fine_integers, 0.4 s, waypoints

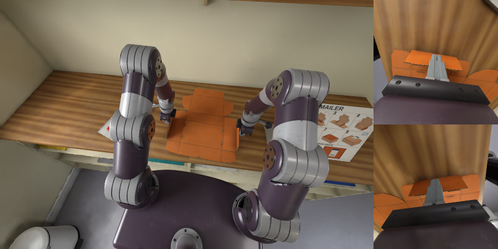R 449 -201 80, 1 -9 -100, -100 -2 -1, 0. L 443 218 81, 1 9 -100, 100 2 1, 0. Base. Head 12 58. Camera 11 14 785, 52 11 -85, 21 -98 0
44942,-20102,7998,21999,-21661,1054,0,44330,21798,8077,-21609,-21968,-1131,0,0,0,0,2066,10064

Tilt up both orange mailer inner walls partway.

44849,-17400,10249,22026,-21691,947,13,44368,19132,10327,-21649,-22008,-1035,500,16,16,-5,2066,10063
